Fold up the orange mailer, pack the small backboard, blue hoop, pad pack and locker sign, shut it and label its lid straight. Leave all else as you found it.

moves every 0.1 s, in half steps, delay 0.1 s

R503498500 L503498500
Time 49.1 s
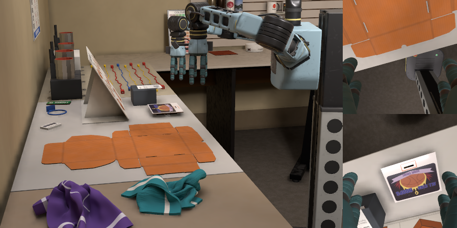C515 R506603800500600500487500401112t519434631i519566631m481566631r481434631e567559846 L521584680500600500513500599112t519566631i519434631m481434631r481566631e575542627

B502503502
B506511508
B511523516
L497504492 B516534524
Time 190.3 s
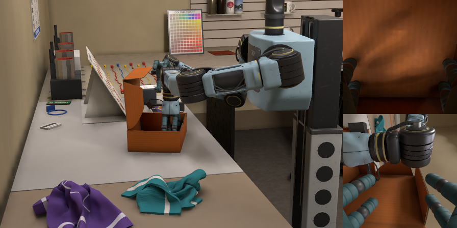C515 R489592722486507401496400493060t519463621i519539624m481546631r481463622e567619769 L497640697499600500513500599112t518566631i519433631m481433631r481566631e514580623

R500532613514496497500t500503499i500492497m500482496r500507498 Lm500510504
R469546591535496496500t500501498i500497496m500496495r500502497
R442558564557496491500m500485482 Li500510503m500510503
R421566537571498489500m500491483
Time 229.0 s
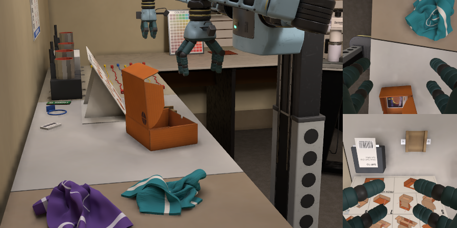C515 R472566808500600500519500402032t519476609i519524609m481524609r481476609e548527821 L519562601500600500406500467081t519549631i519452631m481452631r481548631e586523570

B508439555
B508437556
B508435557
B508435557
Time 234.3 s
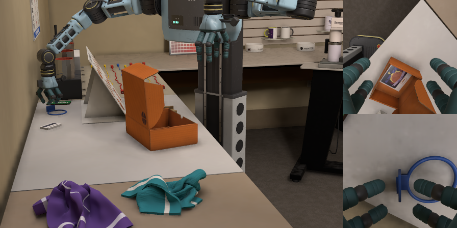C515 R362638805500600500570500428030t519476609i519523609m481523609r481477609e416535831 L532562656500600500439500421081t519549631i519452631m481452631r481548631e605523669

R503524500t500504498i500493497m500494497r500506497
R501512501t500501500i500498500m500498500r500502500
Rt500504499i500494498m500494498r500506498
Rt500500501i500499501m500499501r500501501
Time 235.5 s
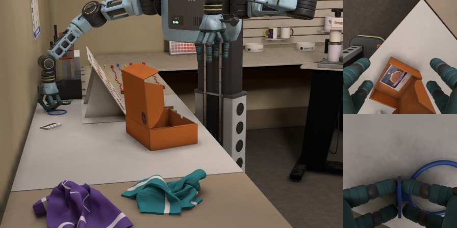C515 R362644805500600500570500428004t519489609i519509609m481510609r481490609e415538828 L532562656500600500439500421081t519549631i519452631m481452631r481548631e605523669

Rt500500499i500500499m500495500r500505500
Rt500502498i500496497m500497498r500503498
Rt500505495i500492493m500493494r500506494
Rt500507495i500489492m500491491r500509491
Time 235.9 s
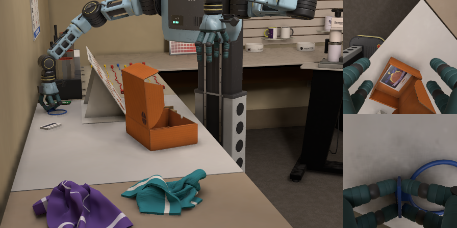C515 R362643805500600500570500428002t519490609i519508609m481508610r481492610e415538828 L532562655500600500439500421081t519549631i519452631m481452631r481548631e605523669

Rt500505497i500492495m500493494r500507494
Rt500504498i500493495
hold
hold
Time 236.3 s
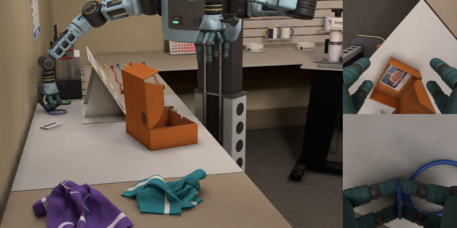C515 R362644805500600500570500428000t519491608i519506608m481508608r481493608e415538828 L532562656500600500439500421081t519549631i519452631m481452631r481548631e605523669

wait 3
R503492500
R503484500
R501474501
R501468501
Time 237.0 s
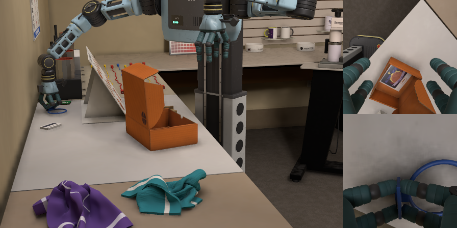C515 R362643805500600500570500428000t519491608i519506608m481508608r481493608e415538828 L532562655500600500439500421081t519549631i519452631m481452631r481548631e605523669

R501474501
hold
hold
hold
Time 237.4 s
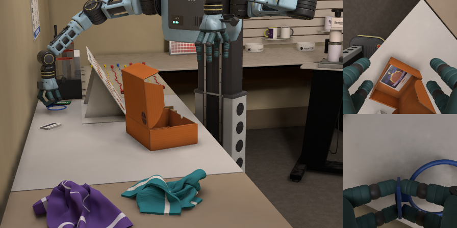C515 R362638805500600500570500428000t519491608i519506608m481508608r481493608e416536831 L532562656500600500439500421081t519549631i519452631m481452631r481548631e605523669

R506468500
R511434500
R516396499
R520372497t500505497i500492494m500492494r500507494
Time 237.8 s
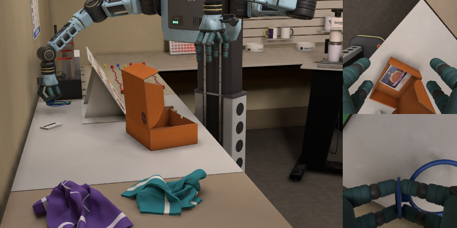C515 R362632805500600500570500428000t519491608i519506608m481508608r481493608e417533834 L531562655500600500439500421081t519549631i519452631m481452631r481548631e605523669

R523358494500502500500i500491493m500491493r500509493
R524354490500504500500t500506496i500490492m500490492r500510492
R527354484500506497500
R531356480500506497500
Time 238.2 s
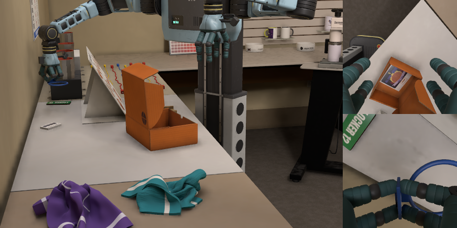C515 R366608804499600500569501427000t519491608i519506608m481507608r481493608e424528846 L532562656500600500439500421081t519549631i519452631m481452631r481548631e605523669

R534358475500508497500
R540360469501510499500
R549366462501514499500e504498504
R564376453501520499500
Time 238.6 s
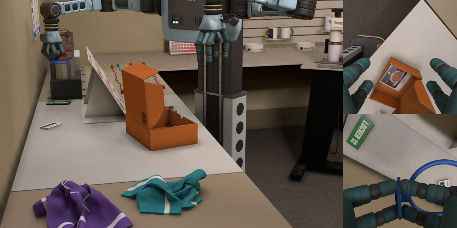C515 R372583799499600500565500424000t519491608i519506608m481507608r481493608e428526852 L532562656500600500439500421081t519549631i519452631m481452631r481548631e605523669

R583400442500530497500
R600426431499538499500
R616456424499544499500
R623476419499548499500
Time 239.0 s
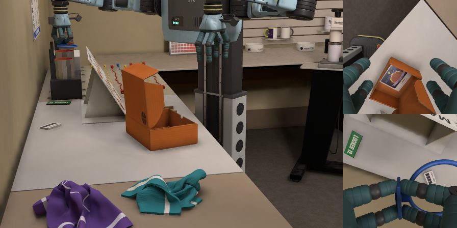C515 R384568790498600500553500415000t519491608i519506608m481507608r481493608e428526852 L532562655500600500439500421081t519549631i519452631m481452631r481548631e605524669

R626488419499552499500
R627494418497552497500
R629496419497552497500e466484455
R629496419497552497500e460476443 Le501496501
